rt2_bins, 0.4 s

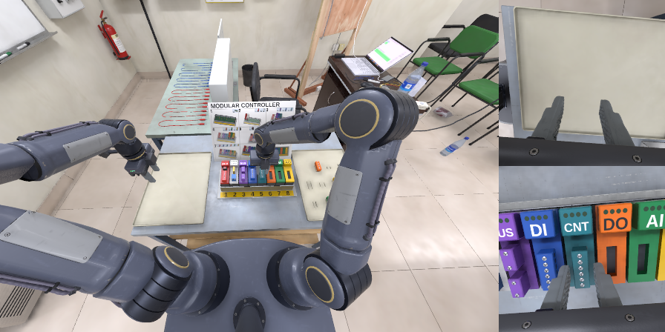R 452 -75 118, 0 0 -100, 0 -100 0, 28. L 412 358 180, 0 0 -100, 100 0 0, 42. Base. Head -2 54. Camera 46 -1 729, 58 -2 -81, -4 -100 0

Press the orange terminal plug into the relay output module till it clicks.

0 144 70 151 128 128 128 172 128 128 128 128 128 128 157 128 128 128 128 128
